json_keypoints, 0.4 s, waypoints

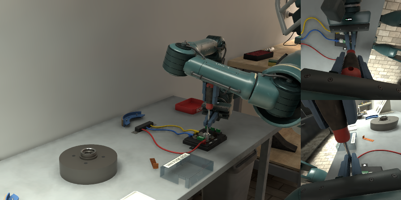R 378 34 102, -14 95 -29, 99 15 0, 7. L 378 32 197, 1 0 -100, -99 14 -1, 33. Base. Camera -286 1294 652, 57 -76 -31, -80 -60 2
{"right": {"points": [394.7, -79.0, 137.1, 364.5, 32.4, 101.7, 391.2, 36.4, 101.8]}, "left": {"points": [377.1, 31.6, 317.2, 351.5, 35.3, 197.0, 404.3, 27.8, 197.3]}, "base": [0.0, 0.0, 0.000]}

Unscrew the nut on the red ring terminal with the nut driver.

{"right": {"points": [394.6, -78.7, 137.0, 364.5, 32.7, 101.4, 391.4, 36.6, 101.4]}, "left": {"points": [378.0, 29.9, 318.2, 370.7, 24.2, 198.1, 384.9, 38.2, 198.3]}, "base": [0.0, 0.3, 0.000]}
